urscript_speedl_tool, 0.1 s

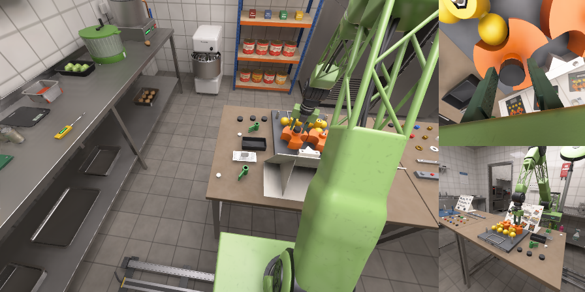R 399 660 658, 0 100 0, 89 0 -45, 47. Base. Camera 772, 0 77 64, 100 0 0

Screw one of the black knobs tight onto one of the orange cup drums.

speedl(in_tool([0.000, 0.000, 0.000, 0.00, 0.00, -1.53]), a=5)
rq_move(140)
set_base([0.000, 0.000, 0.00])
